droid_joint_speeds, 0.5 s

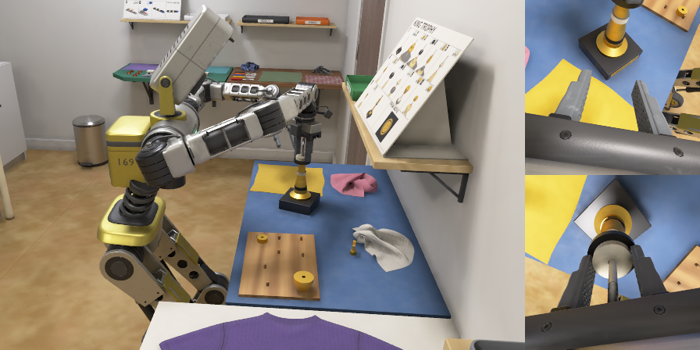R joints 110 -14 -99 56 -66 89 31, 444 128 185, 0 0 -100, 60 -80 0, 41. L joints 79 88 -75 111 -48 63 -59, 400 274 174, 23 -73 -64, -96 -29 0, 47. Torso joints 320. Base. Camera 284 -1310 751, 2 91 -41, 100 -1 2

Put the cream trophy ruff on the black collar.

[0.00, -0.02, 0.00, -0.03, 0.00, 0.00, 0.02, 0.68, 0.00, 0.00, 0.00, 0.00, 0.00, 0.00, 0.00, 0.57, 0.000, 0.000, 0.000, 0.000]
